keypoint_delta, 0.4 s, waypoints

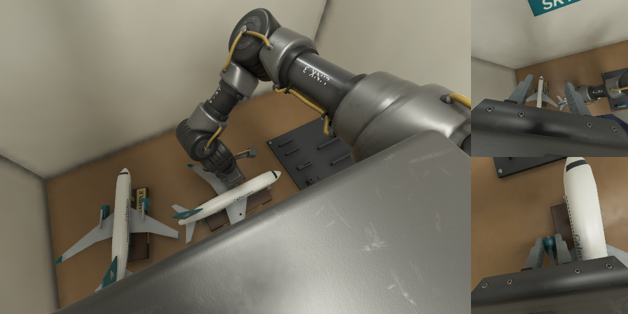R 10 688 319, 31 94 17, 47 1 -89, 23. L -205 126 318, -26 87 43, 96 26 6, 62. Base. Head -26 61. Camera 764, 0 87 49, 100 0 0

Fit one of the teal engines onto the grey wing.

R500502500494501511505501489 L500500500 B500500500
